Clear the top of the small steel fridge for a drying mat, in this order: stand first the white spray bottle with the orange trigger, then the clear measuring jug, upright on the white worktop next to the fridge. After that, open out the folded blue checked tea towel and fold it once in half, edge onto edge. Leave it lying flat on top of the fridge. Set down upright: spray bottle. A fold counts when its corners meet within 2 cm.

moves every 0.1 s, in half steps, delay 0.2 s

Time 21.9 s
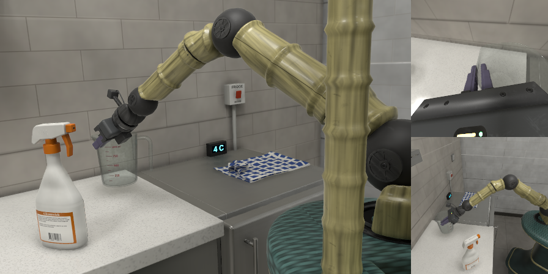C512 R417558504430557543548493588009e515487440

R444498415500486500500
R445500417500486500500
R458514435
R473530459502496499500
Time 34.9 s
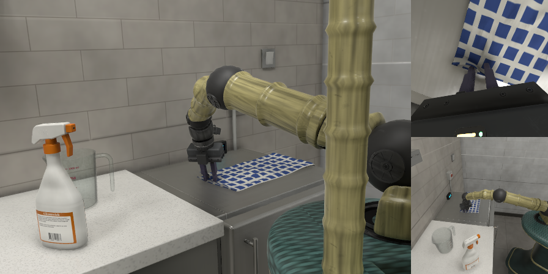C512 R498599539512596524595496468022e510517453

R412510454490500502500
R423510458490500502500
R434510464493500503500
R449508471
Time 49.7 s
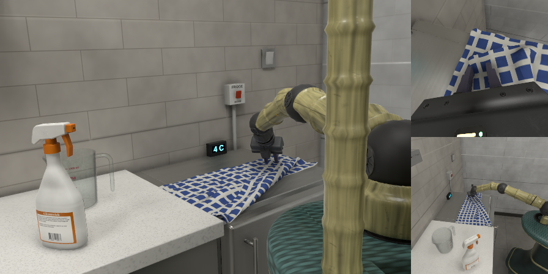C512 R562599587527574561592499461022e563529479

R507500497
R506500498
hold
hold
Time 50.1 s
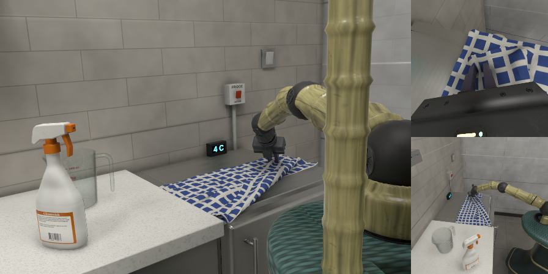C512 R564599586527574561592499461017e564528479

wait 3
R502498499500500500491
R506498498500500500491
R507500497500500500492
R506500498500500500495
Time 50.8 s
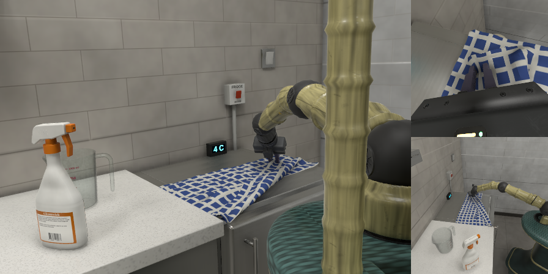C512 R564599586527574561592498461007e565527478

hold
hold
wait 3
R501486497
R505474496499500503500
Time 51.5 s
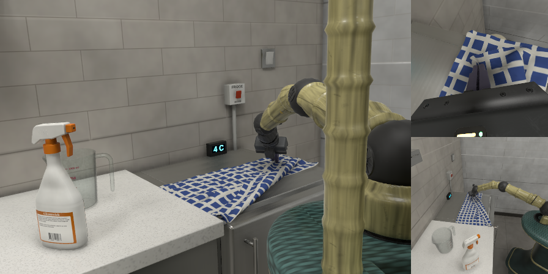C512 R565599586527574561592498461002e565526478

R508460493497500503500
R508452493497500503500
R506456493497500503500
R504470494
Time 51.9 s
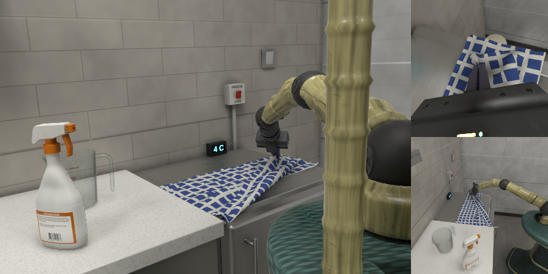C512 R566591585526576560592500461002e568519477

R504484498498500501500e498488496
hold
hold
hold
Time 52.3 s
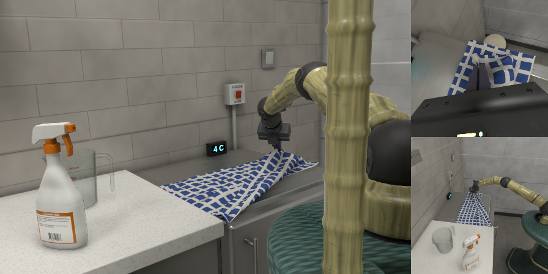C512 R567587584525577559592500461002e568516477

R507486497498500501500
R516468491497502503500
R526446485495506509500
R537430479492508512500
R545426473491508515500
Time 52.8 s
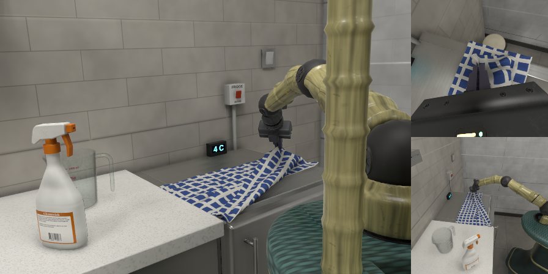C512 R569582583524578558592501460002e572511476

R551430466491510515500
R555438460492510516500
R558446453492510518500
R564460446493510520500
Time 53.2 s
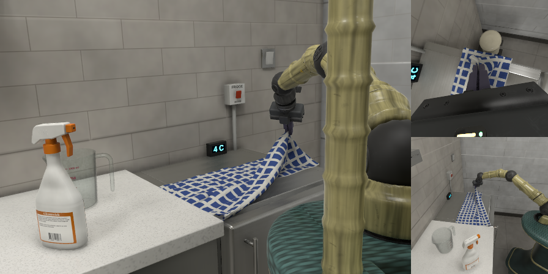C512 R579567576519584551588508454002e583499470

R567474441494510522500e566448456
R565496437494512522500
R562516434495512519500
R558530435497512519500
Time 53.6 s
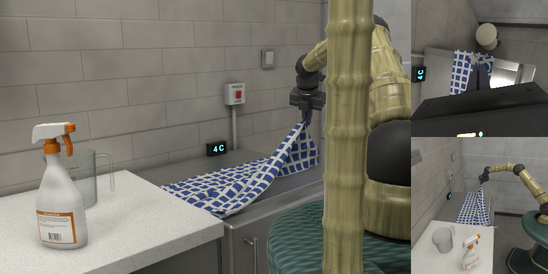C512 R593560564510588546582519446002e598488461

R554538437497512519500
R549546441499510518500
R542548449500508515500e562504471
R534552456500508515500
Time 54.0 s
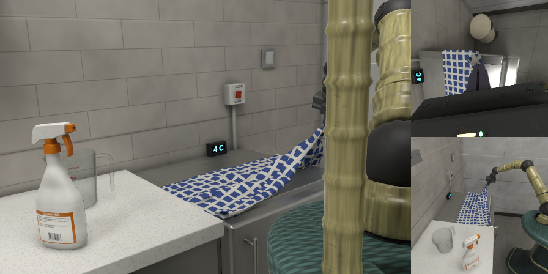C512 R605567550501590543574528439002e612483452

R527552465501506513500
R524556469501506513500
R523558471501506513500
R523558471502506510500
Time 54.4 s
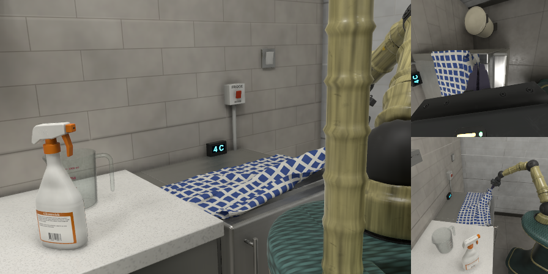C512 R612578541494590544567536435002e622487448

R519556473502506510500
R514546477502504510500
R513534484
R507518491502502504500
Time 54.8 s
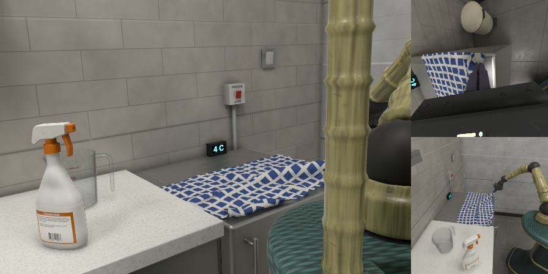C512 R616590535489589545561542433002e630492446

hold
hold
hold
hold
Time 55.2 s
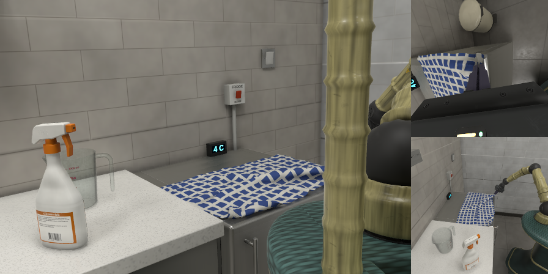C512 R618594533487588546559544433002e632494445

hold
R504506498
R506512498
R508514499
R507514497500500500526
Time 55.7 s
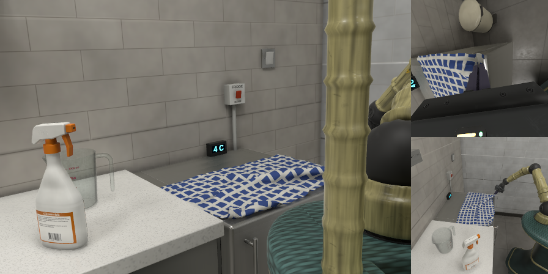C512 R618595533487588546559544433002e632494446

hold
hold
hold
hold
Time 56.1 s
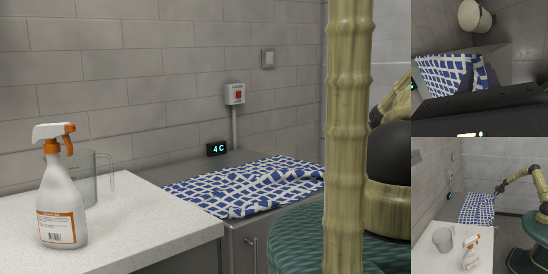C512 R619597533487588546559544433028e633496446

R500500500
R502500499e493496503
R508500493e497494499
R514500486e509496490
R524500475e520496479
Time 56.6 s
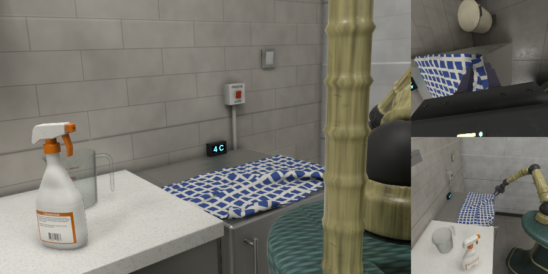C512 R620597532487588546559544433028e632495446

R530502468e524496473
R527502472e521498477
R520500479e515498483
Re507500491
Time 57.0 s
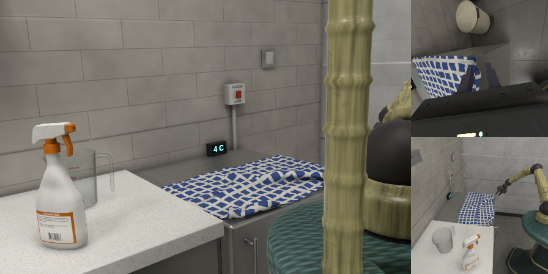C512 R625597527487588546559544433028e637494441

R503500497
hold
hold
hold
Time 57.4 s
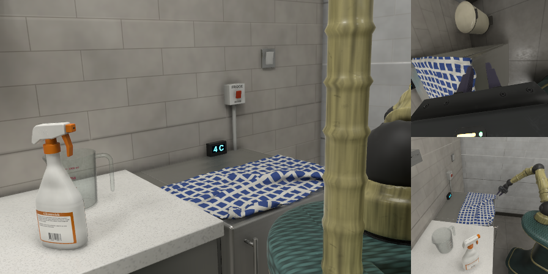C512 R627598525487588546559544433028e638494440

R489490494497496499504
R477478486494488496516
R462462475491480495500
R446454468489474494509
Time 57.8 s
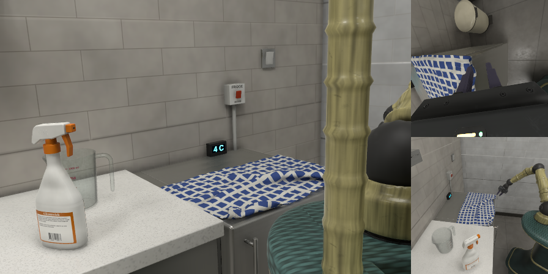C512 R624595524486589544563542434044e637492439

R438454469490468491500
R436464474492466490506
R435478483494466490500
R435490488495466489505e472484516
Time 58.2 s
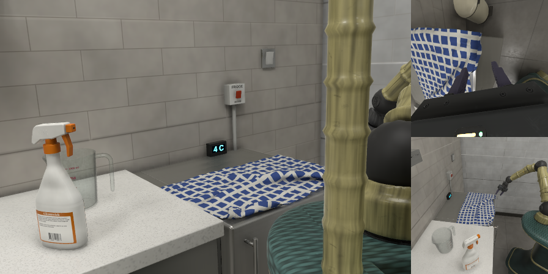C512 R611586518483593534579533448059e633485436

R433496490498464490500e470488521
R434498492498466490506
R437498493498466490500
R437498493498464490505
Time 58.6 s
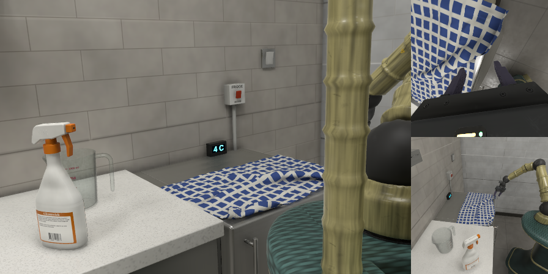C512 R597585515483595528592525470070e627482440

R439496493498466490500
R439496493497466488505
R437496493498466490500
R438498495498466490506e464496523
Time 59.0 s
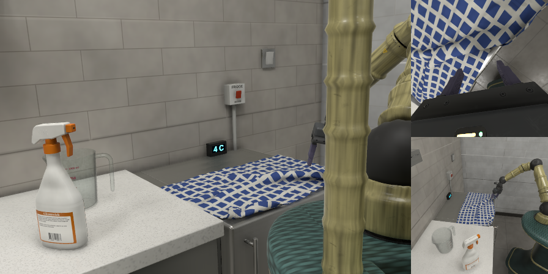C512 R584584514485596521598517495080e621482445

R439498493500466489500e461496522
R439496493500466489506e464500523
R439498493498466490500
R437498493498466490505
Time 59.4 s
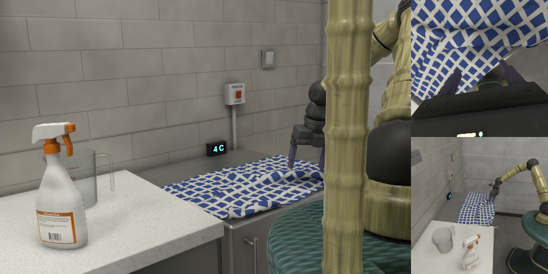C512 R570584512487598517597509521092e614482449

R434500492498466490500
R434502492498466490503
R432514491499466492500
R428526488500466494500e456518531
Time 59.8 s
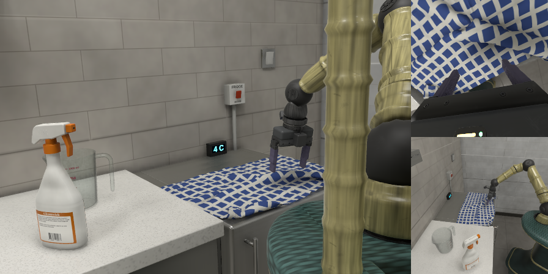C512 R556584511491599513589502545100e606484455

R432534487501468497500e458522530
R436538487500470500500e464528530
R453532491500478500500e474528526
R467524494500484500500e482520518
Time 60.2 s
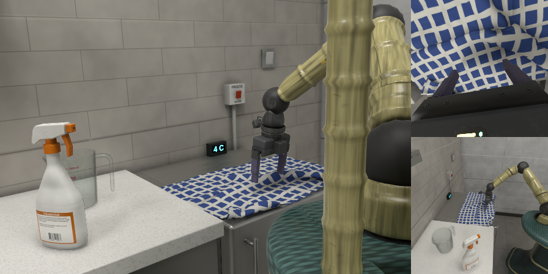C512 R541591508491599511575500566100e597489462

R483510496
R495502498500498500500
hold
R500500500
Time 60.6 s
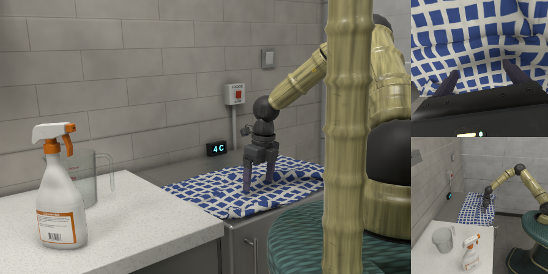C512 R537594508490599510570500571100e594491464

hold
R499506498
R498514494
R499522492
R498524490
R499522492
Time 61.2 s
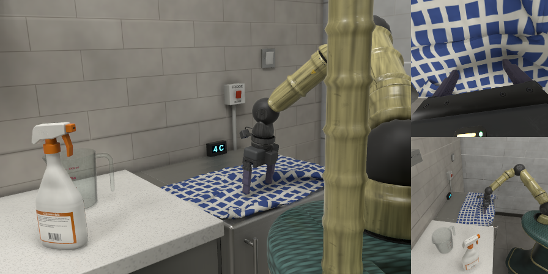C512 R536597507490599510570500571100e594492465

R497518493
R497510493500502500500
R498508490500506500500
R500508483500510500500
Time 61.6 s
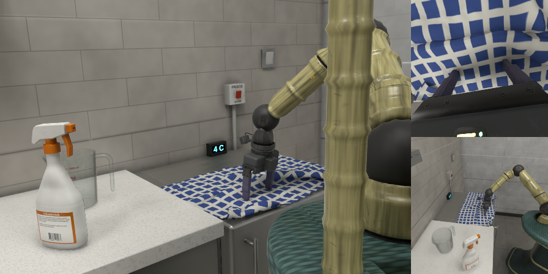C512 R536600505490599510571500571100e593493466

R499508477500514500500
R498508473497518499500
R498508473497518499500
R498508479500512500500
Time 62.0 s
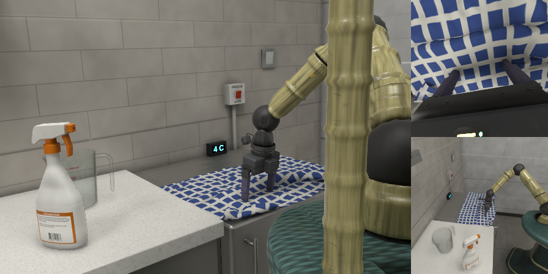C512 R535600501491599511577500563100e591490464

R498508486500508500500
hold
hold
hold
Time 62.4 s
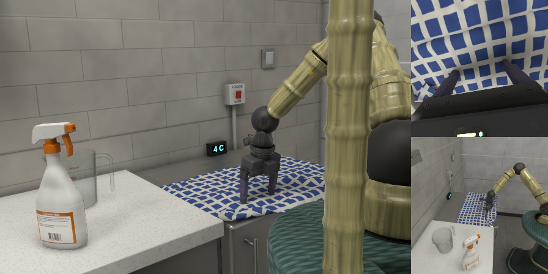C512 R535600498492599512581500558100e589488463

hold
hold
hold
hold
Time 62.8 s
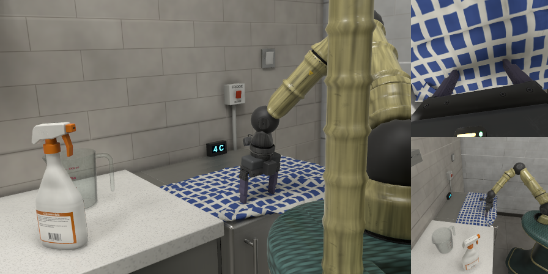C512 R535600498492599512581500558100e589488463

hold
hold
hold
hold
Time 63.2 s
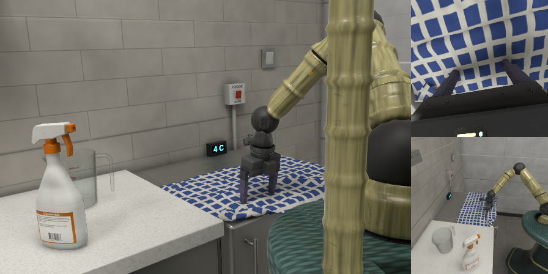C512 R535600498492599512581500558100e589488463

hold
hold
hold
hold
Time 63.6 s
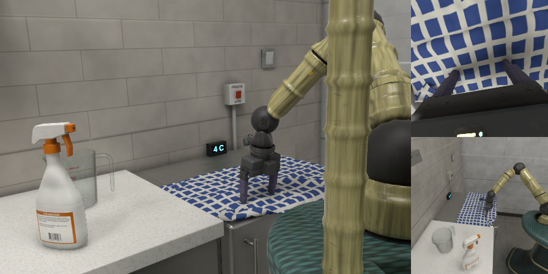C512 R535600498492599512581500558100e589488463

hold
hold
hold
R492494497497500499496
R481484495497500499490
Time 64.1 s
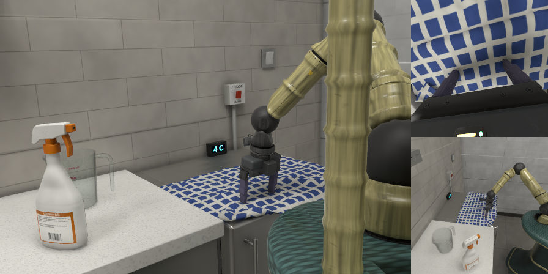C512 R535600498492599512581500558100e589488463

R456482492497500499466
R434486486497500497460
R425494481496500495469
R427500475494500496475e437506508
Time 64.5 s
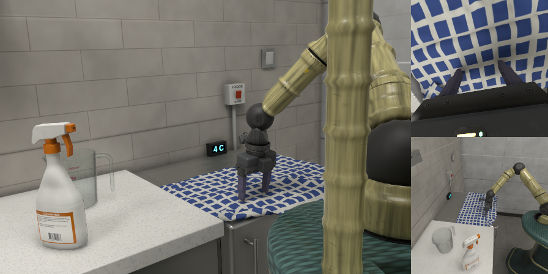C512 R528597497493599510581500558059e583488464

R437506467495500498500e442506506
R448510463497500497490
R460510456497500497500
R473510450
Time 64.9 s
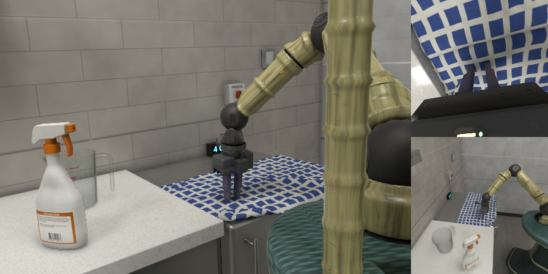C512 R514598491496600506581500558016e571489466

R497506450
R518502448498500501500
R528498447
R529498449
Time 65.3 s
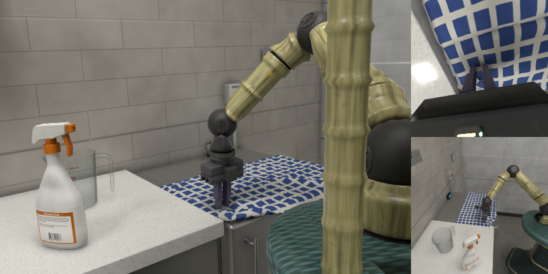C512 R510599480497600505581500558015e567486464

R528498447
R528498447
R528496447
R527494450e493468473
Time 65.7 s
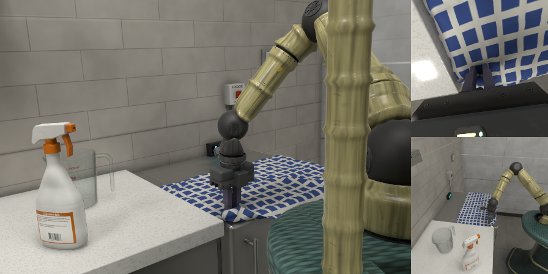C512 R516599469496600504581500558015e568480459

R528480458e504462466
R530464473502500499505e522460463
R529450501503502501500e540462465
R522446532503502503520
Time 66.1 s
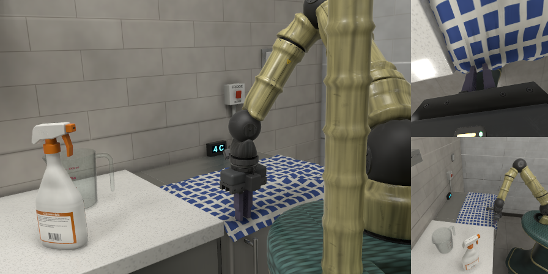C512 R522596459497600505581500558015e570472452

R511456571506504504500
R505470602506506504536
R500478617507506506500
R499478621509506505513
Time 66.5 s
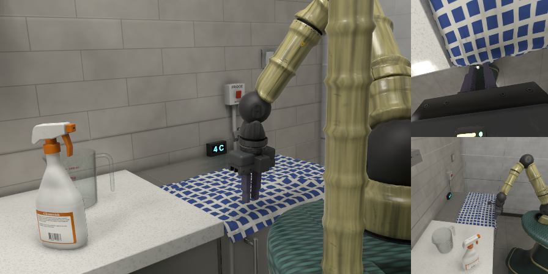C512 R526586469495599509583500556040e580470450

R497482620509506505500
R494490619509506505510e507540534
R495498621509504505500e497544536
R493504621510504504510e492552540
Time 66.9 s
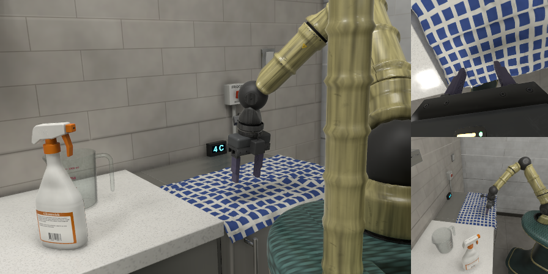C512 R526582495491599514585500552073e585478457

R492508618510504504500
R490510619510504504509
R491510620508506503500
R490510619508506503507
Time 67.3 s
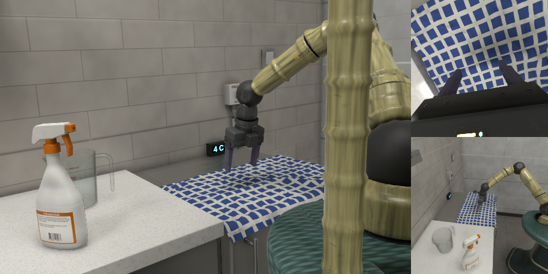C512 R525583522488597520587500550092e584491466

R489516612510504504500
R488524602510502504500
R488532587510502503500
R486538572510500503500
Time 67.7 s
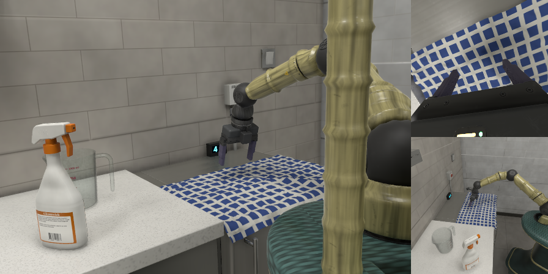C512 R523586547486596526589500547100e577509475

R488536555508500503500
R491528536505500502500
R494514517504500500500
hold
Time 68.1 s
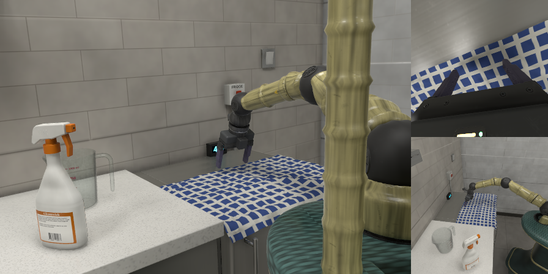C512 R520594561484594530589500546100e569523478

R498498501
hold
hold
R500504500
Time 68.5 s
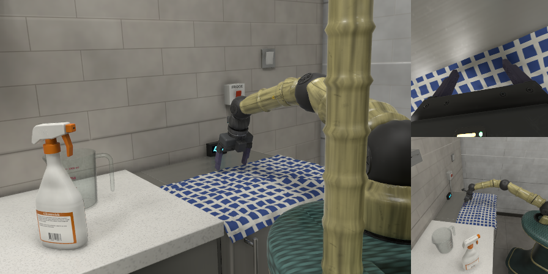C512 R520595563484593532589500546100e568523478

R500510500
R500518500
R500524500
R500522500
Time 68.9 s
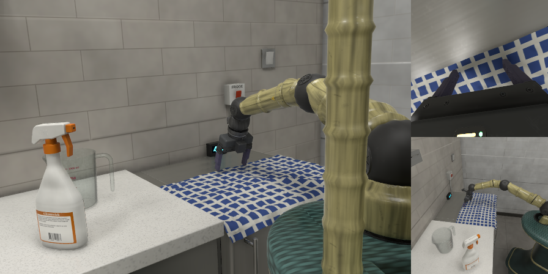C512 R520596563484593532589500546100e568525478

R498514501
R497508503503500501500
R495506509505500502500
R490506517509500505500e494502500
